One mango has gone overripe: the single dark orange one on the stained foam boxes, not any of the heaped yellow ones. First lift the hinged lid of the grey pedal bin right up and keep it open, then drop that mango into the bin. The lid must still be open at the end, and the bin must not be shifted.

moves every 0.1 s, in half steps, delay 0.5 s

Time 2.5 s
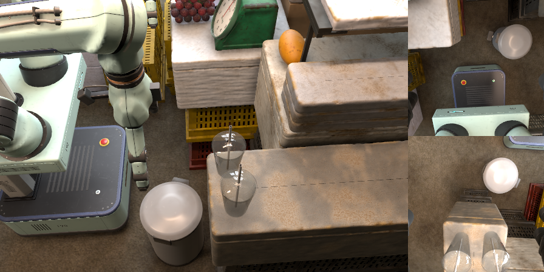C554 R466642351500600500494500600152t500408677i515590678m485590678e384600369 L462638466500600500506500400152t500592677i515409678m485409678e387599504

hold
R499516510498500500500t500504500i500497500m500497500
R499542524496500498500t500507500i500493500m500493500
R498566538494500496500t500510500i500490500m500490500
R496582548492498496500t500510500i500490500m500490500
R497590554492498494500t500509500i500490500m500490500
R497594556492500494500t500507500i500490500m500490500
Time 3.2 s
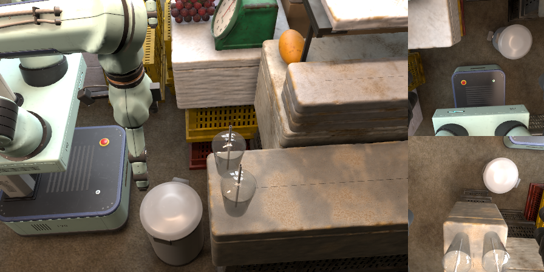C554 R466643352500600500494500600152t500409677i515589678m485589678e383600369 L462638466500600500506500400152t500592677i515409678m485409678e387599504

R497596556492500494500t500506499i500490499m500490499
R497594556490498493500t500506499i500490499m500490499
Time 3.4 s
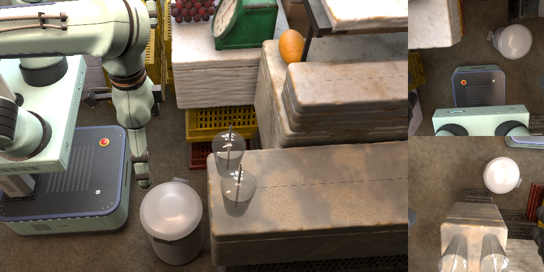C554 R466652356501600497494504600141t500417677i515581679m485581679e379598369 L462638466500600500506500400152t500592677i515409678m485409678e387599504

R497594556490498493500t500506500i500496500m500496500
R497596556492498494500t500507500i500496500m500496500
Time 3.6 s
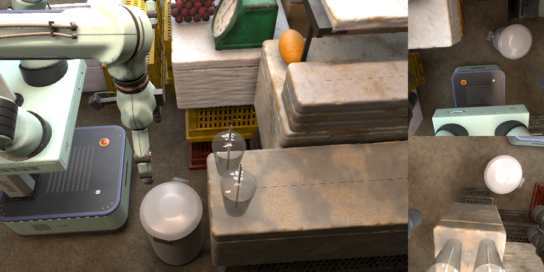C554 R466660361503600494493506600132t500422677i515576679m485576679e375597369 L462638466500600500506500400152t500592677i515409678m485409678e387599504

R497598556492500494500t500503500i500499500m500499500
R497596556490500493500t500503501i500492500m500492500
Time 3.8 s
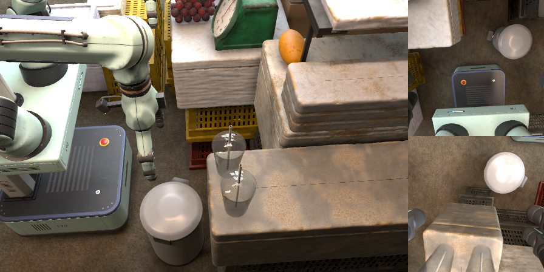C554 R466670367505599491494510599122t500426677i515570678m485570678e374596369 L462638465500600500506500400152t500592677i515409678m485409678e387599504

R497596558490498493500t500498500i500499500m500499500
R497596558490498493500t500502500i500498500m500498500
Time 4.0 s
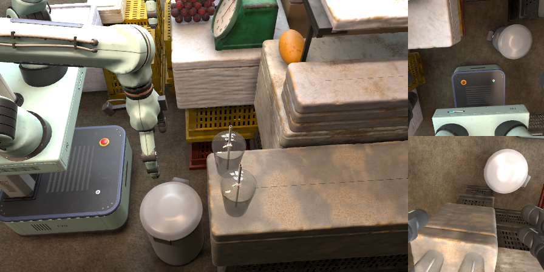C554 R465681373507599487493514599113t500429676i515565678m485565678e374596370 L462638466500600500506500400152t500592677i515409678m485409678e387599504

R497596556488498491500i500498500m500498500
R497596556488498491500t500513500i500490500m500490500
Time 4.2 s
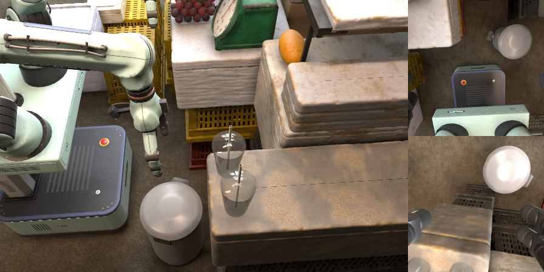C554 R465691378509598484494517598108t500433677i515564678m485564678e376596371 L462638465500600500506500400152t500592677i515409678m485409678e387599504

R497596558490500491500t500501500i500501500m500501500
R497596556488500493500t500501500i500503500m500503500
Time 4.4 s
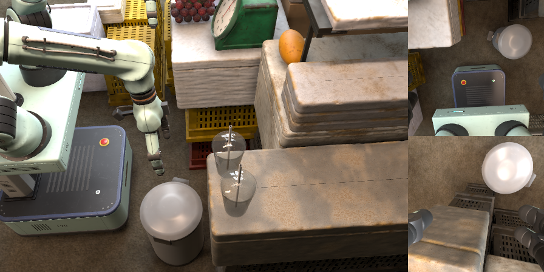C554 R465704386512597479493522597106t500433677i515561678m485561678e380597373 L462638466500600500506500400152t500592677i515409678m485409678e387599504

R497596556488498491500
R499596556488498491500t500499500
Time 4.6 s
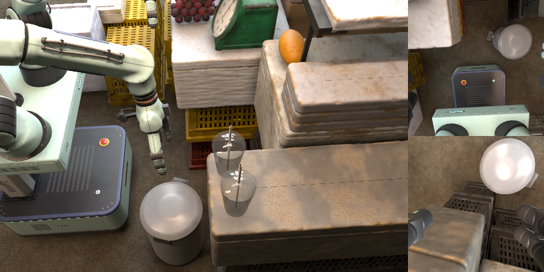C554 R465712390514596475493526596104t500434677i515561678m485561678e386598376 L462638465500600500506500400152t500592677i515409678m485409678e387599504

R497598556486498491500
R497598556486498491500
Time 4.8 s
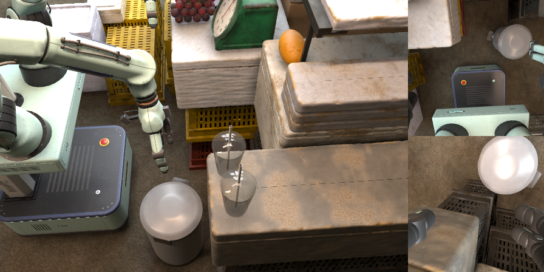C554 R464725398517594471494531595096t500439677i515558678m485558678e394601381 L462638465500600500506500400152t500592677i515409678m485409678e387599504

R497596554487498489500
R499592550487498489500
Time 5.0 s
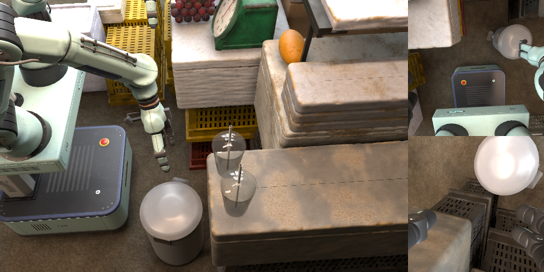C554 R464733402519592467494534594100t500437677i515561678m485561678e402604388 L462638466500600500506500400152t500592677i515409678m485409678e387599504

R500590546484498491500
R498590544484498491500e551590589
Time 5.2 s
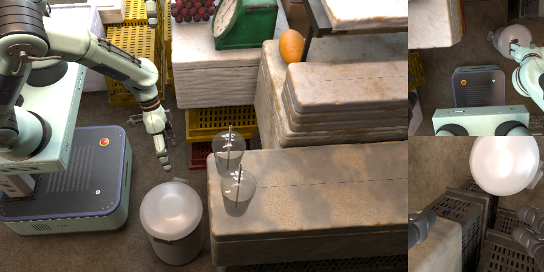C554 R464746410523589461495541591101t500437677i515561678m485561678e411610397 L462638465500600500506500400152t500592677i515409678m485409678e387599504

R498590542485498489500e544596584
R498590538485498489500
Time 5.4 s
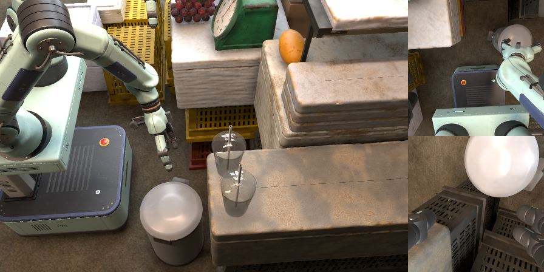C554 R464757415526586457496545589101t500437677i515561678m485561678e418616408 L462638466500600500506500400152t500592677i515409678m485409678e387599504

R498588536483498489500
R496586530483498489500
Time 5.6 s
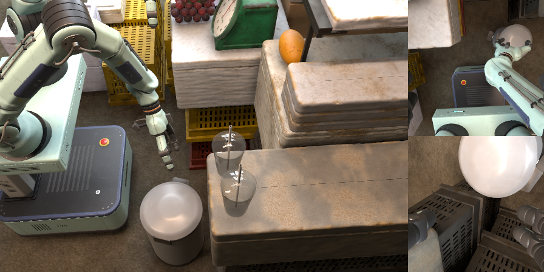C554 R464764419528584453496549587101t500437677i515561678m485561678e424625420 L462638466500600500506500400152t500592677i515409678m485409678e387599504

R497584524483496487500
R497582518481496487500
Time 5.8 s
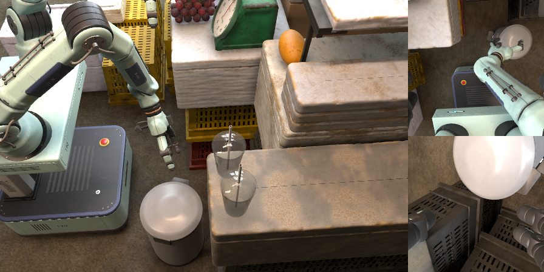C554 R464776424532579447499556583101t500437677i515561678m485561678e429635429 L462638465500600500506500400152t500592677i515409678m485409678e387599504

R497576512481498489500
R498564504483498489500
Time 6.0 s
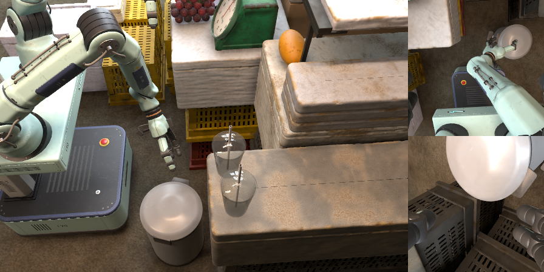C554 R464783427534575443500560580101t500437677i515561678m485561678e431646439 L462638466500600500506500400152t500592677i515409678m485409678e387599504

R498536500
R498512498
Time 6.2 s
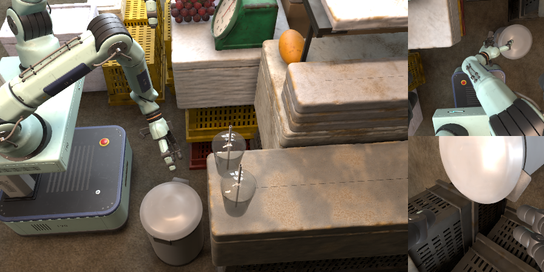C554 R463794430539568438503567574101t500437677i515561678m485561678e431658449 L462638466500600500506500400152t500592677i515409678m485409678e387599504

hold
hold
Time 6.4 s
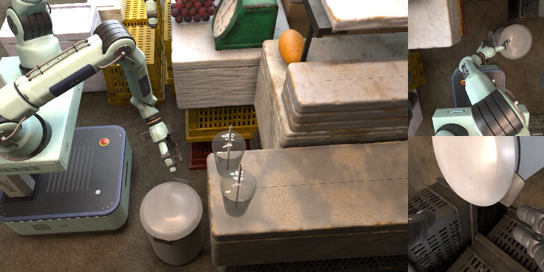C554 R463802431542561433505572569101t500437677i515561678m485561678e430670457 L462638466500600500506500400152t500592677i515409678m485409678e387599504

R506518496500500500500
R512540493500502500500e510544493
